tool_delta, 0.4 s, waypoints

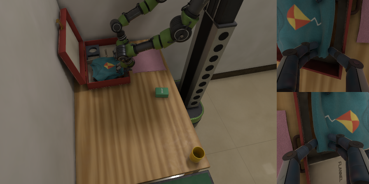R -130 971 1022, -24 89 -38, -92 -33 -19, 21, tips 0 -20 145, 12 19 146, -12 19 146. L -105 971 901, -38 89 25, 92 33 20, 22, tips 0 20 145, 12 -19 146, -12 -19 146. Base. Camera 1050, 1 80 60, 100 -1 0

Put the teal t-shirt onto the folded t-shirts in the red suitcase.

R501503496501500500521t500485500i500510500m500510500 L501497496500500500519t500512500i500490500m500490500 B500500500
